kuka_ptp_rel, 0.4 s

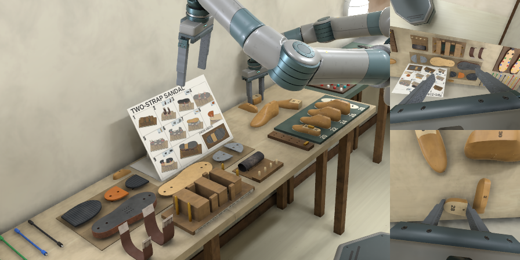R joints 73 32 -89 45 -95 74 -138, 759 -390 3, 0 0 -100, 48 88 0, 62. L joints 115 60 -84 82 -85 108 -157, 623 501 490, 20 0 -98, 0 100 0, 128. Torso joints 749. Base. Camera -21 1701 1001, 42 -78 -46, -89 -44 -8

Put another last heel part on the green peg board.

R: PTP_REL {A1 1.11, A2 3.64, A3 -0.27, A4 7.44, A5 -0.55, A6 1.25, A7 5.84}
R: GRIP(52.0)
L: PTP_REL {A1 0.04, A2 0.07, A3 0.03, A4 0.14, A5 0.03, A6 0.03, A7 0.08}
